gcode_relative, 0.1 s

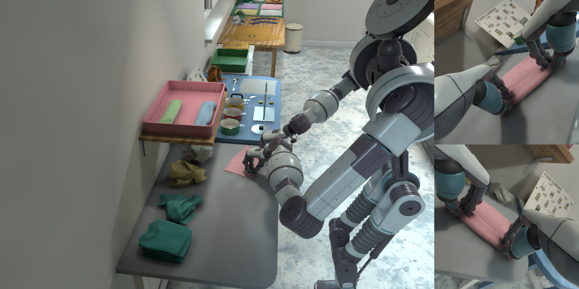R 451 -326 770, 15 -7 -99, 96 -22 16, 1, tips 22 49 154, 30 70 155, 6 69 155. L 513 -176 768, 15 -5 -99, -83 54 -15, 0, tips 22 -49 154, 30 -70 155, 5 -66 155. Base. Camera 456 1285 1892, 13 -82 -56, -99 -15 -1

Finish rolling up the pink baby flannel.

T1 G91 G1 X-1.8 Y0.0 Z0.5 A0.0 B0.1 C1.5 S0.0
T2 G91 G1 X-4.5 Y0.3 Z-0.1 A0.0 B0.0 C1.0 S0.0
